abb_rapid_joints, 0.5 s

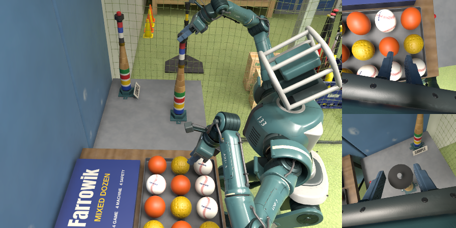R joints 152 52 -108 95 -79 84 41, 486 -275 474, 70 1 -71, 1 -100 -1, 59. L joints 110 69 -65 132 104 -103 58, 345 249 295, 42 -6 -91, -13 -99 0, 24. Torso joints 200. Base. Camera 305 870 1030, 14 -74 -66, -98 -21 2
T_ROB_R: MoveAbsJ [151.8,51.6,-108.4,95.1,-79.1,84.0,40.9], vmax, fine, tool0;
T_ROB_R: g_MoveTo 58.7;
T_ROB_L: MoveAbsJ [110.0,69.1,-65.4,132.4,104.2,-103.1,58.2], vmax, fine, tool0;
T_ROB_L: g_MoveTo 24.5;
Set_torso [199.6];
Set_base [0.0,0.0,0.0];

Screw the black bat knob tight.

T_ROB_R: MoveAbsJ [135.8,54.8,-95.3,73.4,-48.8,89.0,-25.2], vmax, fine, tool0;
T_ROB_L: MoveAbsJ [110.0,69.1,-65.4,132.4,104.1,-103.1,58.2], vmax, fine, tool0;
Set_base [-0.2,-0.1,0.0];
